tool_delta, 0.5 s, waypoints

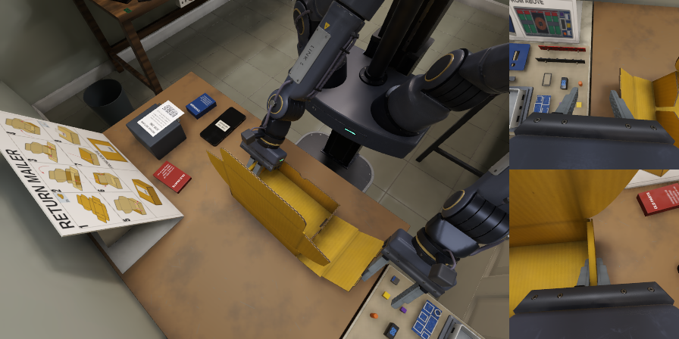R -26 617 298, -41 80 -44, -71 2 71, 9. L 250 567 23, -43 79 -44, -70 1 71, 59. Base. Camera 643, -1 88 47, 100 2 0

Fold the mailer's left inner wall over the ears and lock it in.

R498496503499502498491 L515525482500500499501 B500500500
